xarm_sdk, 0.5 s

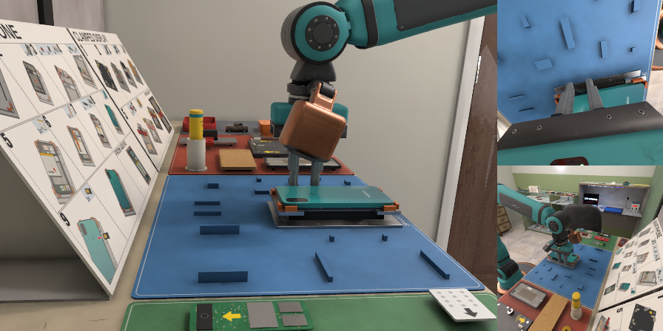R 602 28 38, 0 0 -100, -100 -1 0, 23. Camera 751 679 240, -9 -96 -26, -100 8 3
arm.set_servo_cartesian([602.0, 28.3, 38.2, 179.9, 0.0, -89.7])
arm.set_gripper_position(179)

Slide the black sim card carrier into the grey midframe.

arm.set_servo_cartesian([601.6, 27.8, 38.0, 179.8, 0.0, -89.7])
arm.set_gripper_position(48)
